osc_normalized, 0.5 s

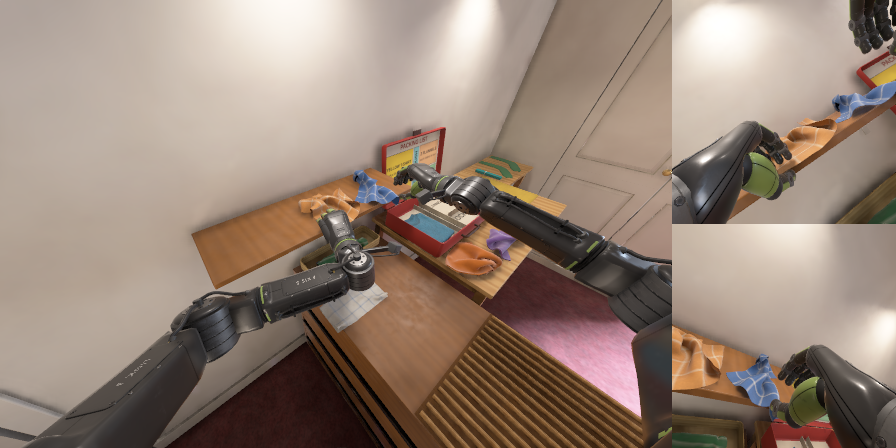R 693 -229 1117, 57 28 -78, 76 18 62, 29, tips 15 25 124, 21 69 125, 4 69 126, -13 70 122, -27 72 109. L 627 -33 1035, 74 13 -66, -63 -24 -74, 15, tips 15 -33 124, 21 -62 125, 4 -64 125, -13 -59 121, -27 -61 109. Base. Head -3 38. Camera 111 -7 1449, 79 -4 -62, -5 -100 0

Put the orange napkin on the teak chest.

[0.000, 0.000, 0.000, 0.000, 0.000, 0.000, 0.40, 0.000, 0.000, 0.000, 0.000, 0.000, 0.000, 0.000, 0.000, 0.000, 0.000, 0.000, 0.000, 0.000, 0.000, 0.000, -0.006, -0.002, 0.030, -0.003, 0.019, 0.000, 0.93, 0.000, -0.038, 0.002, 0.000, 0.051, 0.006, 0.000, 0.047, 0.001, 0.002, 0.031, 0.001, 0.001, 0.045, 0.000, 0.000, 0.000, 0.000, 0.000, 0.000]
